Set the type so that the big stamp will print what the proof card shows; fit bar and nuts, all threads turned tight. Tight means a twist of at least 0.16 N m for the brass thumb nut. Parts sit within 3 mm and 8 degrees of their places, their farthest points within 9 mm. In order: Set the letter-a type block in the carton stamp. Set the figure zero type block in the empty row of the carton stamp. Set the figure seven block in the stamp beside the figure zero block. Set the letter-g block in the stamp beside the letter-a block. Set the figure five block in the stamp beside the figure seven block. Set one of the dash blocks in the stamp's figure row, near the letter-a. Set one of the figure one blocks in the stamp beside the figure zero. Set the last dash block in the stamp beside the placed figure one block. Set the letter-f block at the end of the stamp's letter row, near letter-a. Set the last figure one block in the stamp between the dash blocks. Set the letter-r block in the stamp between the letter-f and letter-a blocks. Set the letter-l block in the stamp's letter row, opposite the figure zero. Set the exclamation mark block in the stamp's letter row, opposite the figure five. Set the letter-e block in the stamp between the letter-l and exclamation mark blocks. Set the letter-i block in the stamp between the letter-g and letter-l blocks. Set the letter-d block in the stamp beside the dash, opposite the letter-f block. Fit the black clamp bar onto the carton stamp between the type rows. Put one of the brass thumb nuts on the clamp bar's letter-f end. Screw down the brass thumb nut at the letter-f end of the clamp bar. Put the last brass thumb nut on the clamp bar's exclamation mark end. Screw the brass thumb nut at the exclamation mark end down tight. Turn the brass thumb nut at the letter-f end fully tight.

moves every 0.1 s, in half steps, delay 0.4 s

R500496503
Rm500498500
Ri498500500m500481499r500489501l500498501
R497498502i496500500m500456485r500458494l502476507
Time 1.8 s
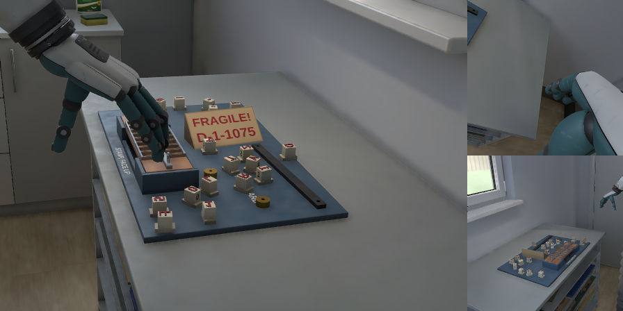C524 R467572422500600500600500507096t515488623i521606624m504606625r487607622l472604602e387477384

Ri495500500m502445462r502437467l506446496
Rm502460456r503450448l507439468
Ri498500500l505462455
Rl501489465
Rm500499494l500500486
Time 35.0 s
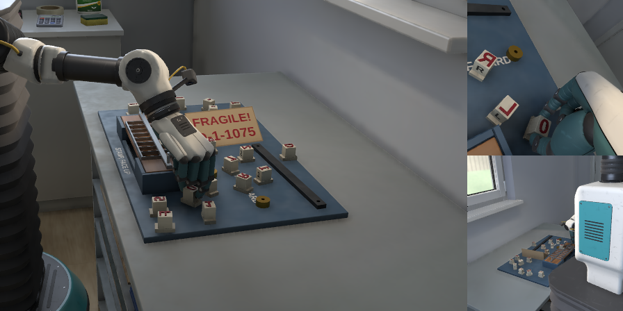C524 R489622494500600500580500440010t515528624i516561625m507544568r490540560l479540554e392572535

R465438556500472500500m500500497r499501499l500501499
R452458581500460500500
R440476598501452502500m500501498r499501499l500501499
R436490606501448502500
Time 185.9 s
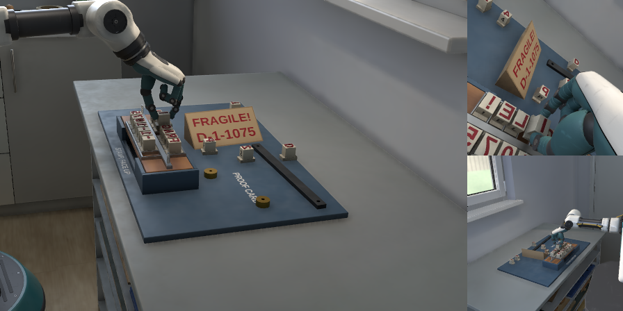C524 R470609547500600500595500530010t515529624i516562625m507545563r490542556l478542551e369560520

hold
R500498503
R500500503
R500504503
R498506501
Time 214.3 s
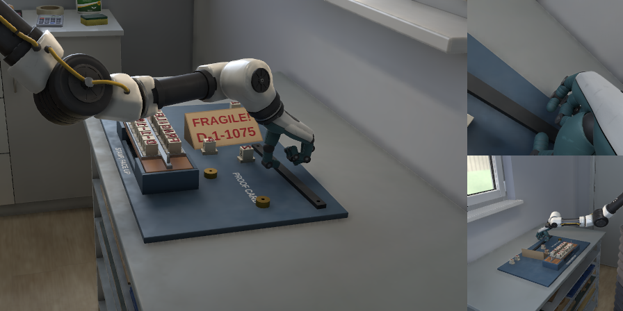C524 R533629529500600500592500539017t517525606i517569608m506543575r490540566l478539559e442574478

hold
hold
Rt500505500i500495500
hold
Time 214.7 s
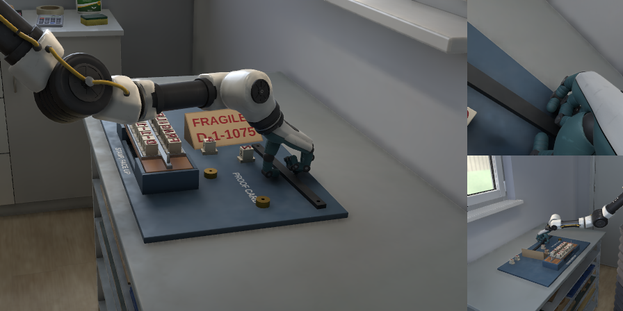C524 R533633529500600500592500539017t517525606i517569607m506543575r490540566l478539559e441574479

Ri501495500
Ri501495500
Ri501495500
Rt500502500i500495500
Rt501501500i499500500
R497498500t501501499i500499499m500500499r500500499
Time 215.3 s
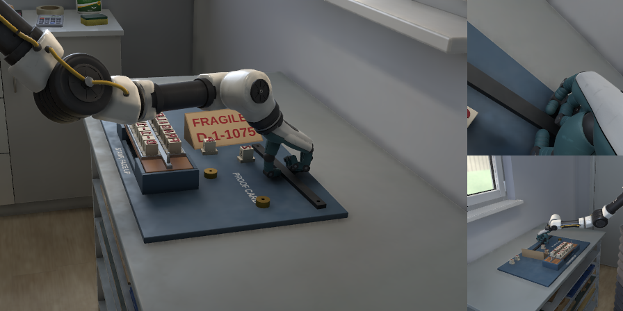C524 R533633529500600500592500539010t517529606i518565608m506543575r490540566l478539559e441574479

Rt501504498i501496498m500500497r500500497l501500497
Rt500503498
R496498498t500504499i501495499m500500497r500500497
Ri501495498m500500497r500500497l501501498
Rm500500497l501501498
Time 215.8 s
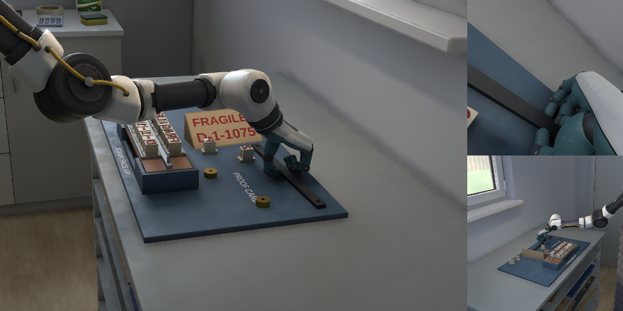C524 R533633529500600500592500539007t517530606i518561608m506543574r490540566l478539559e441574479

Rm500500497r500500497l500500498
Rt500503498m500500497r500501497l500500498
hold
Rm500500497r500501497l500501498
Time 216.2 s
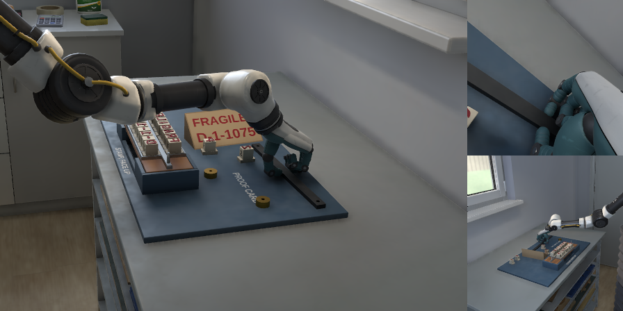C524 R533633529500600500592500539006t518531606i518561608m507543570r490540562l479540555e441574479

hold
hold
R497492500m500501498r500501499l500501499
R497484500
R497476500
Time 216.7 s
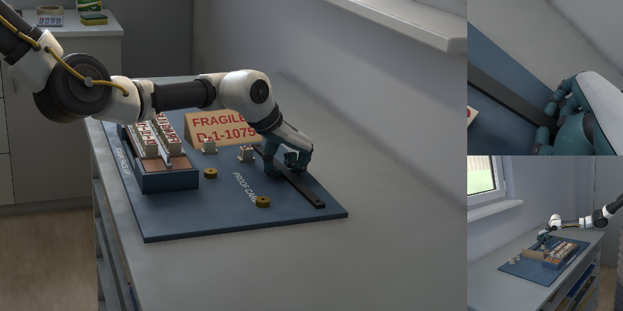C524 R533633529500600500592500539006t518532606i519561608m507543565r490541557l478541552e441575479

R499468498m500501499r500502499
R499456498
R499442498
R497432500
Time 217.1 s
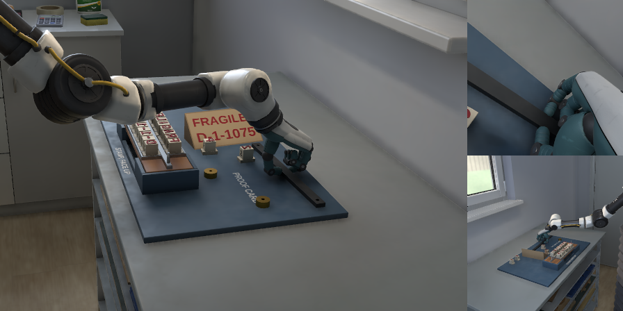C524 R533631529500600500592500539006t518532606i518561608m507544563r490542556l478542551e441575478

R497428500
R497434500
R494446499
R484462502
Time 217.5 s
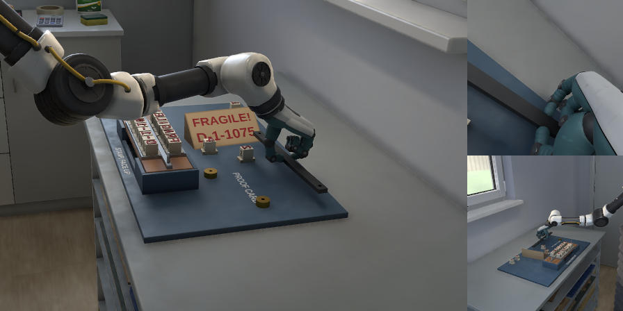C524 R533623529500600500592500539007t518532606i518561608m507545563r490543556l478542551e442574476

R471474502501502502500
R449482507
R432486508500502500500
R413490512500502500500
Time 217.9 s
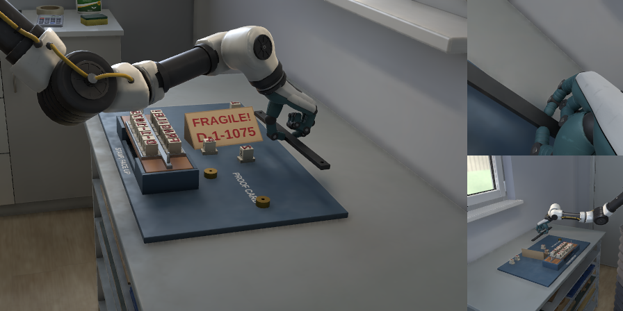C524 R533612529500600500592500539007t518532606i518561608m507545563r490543556l478542551e445572473

R399492514
R388494517500504500500
R381496517
R381496517498504501500
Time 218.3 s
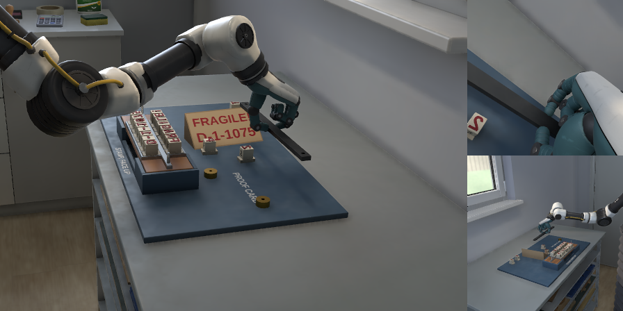C524 R521609531500600500593500538007t518532606i518561608m507545563r490543556l478542551e440576467

R381496517498504501500
R384498518
R390498518501502502500
R401500517501502502500
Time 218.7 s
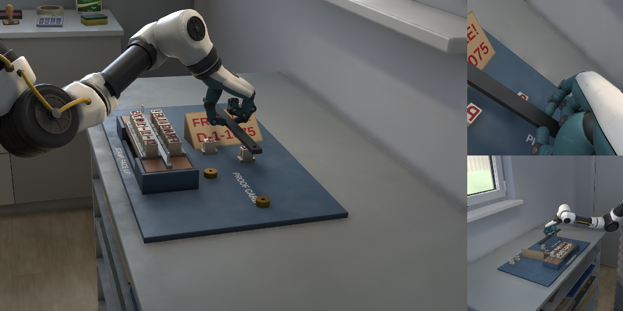C524 R501609534501600500593499536007t518532606i518561608m507545563r490543556l478542551e431583465

R416500513498502501500
R436502510498502501500
R453504509
R471512505
